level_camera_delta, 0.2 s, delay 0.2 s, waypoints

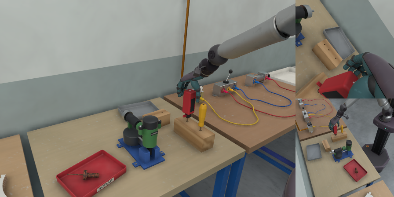R 187 406 893, 9 99 9, -74 1 67, 73, tips 16 3 124, 21 91 125, 4 91 125, -12 91 122, -28 93 108. Camera 1455, 1 42 91, 100 -2 0

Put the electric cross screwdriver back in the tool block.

R509424487500500500505t500498500i500502500m500502500r500502500l500501500
